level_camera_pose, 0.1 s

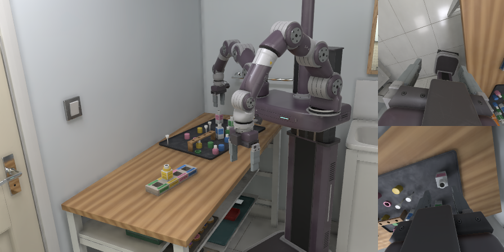R 161 604 2176, -1 100 0, 73 1 68, 54. L 166 530 1129, 0 100 0, -58 0 82, 94. Base. Camera 742, -2 32 95, 100 5 0
R540651794499600500573501568054 L542632532500600500442500582094 B500500500

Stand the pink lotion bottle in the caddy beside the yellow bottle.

R541652796500600501573500568054 L541632532
